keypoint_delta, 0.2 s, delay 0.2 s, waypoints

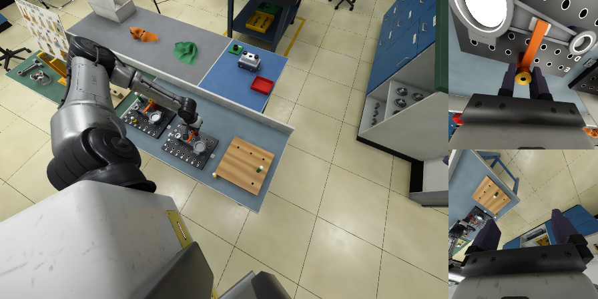R 411 229 35, 0 100 0, 54 0 -84, 94. L -164 725 404, -1 100 -1, -94 0 34, 28. Base. Head 57 69. Camera 794, 0 93 36, 100 0 0

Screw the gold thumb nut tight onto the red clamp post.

R500500500 L503500499535500504461500500 B500500500 E499500
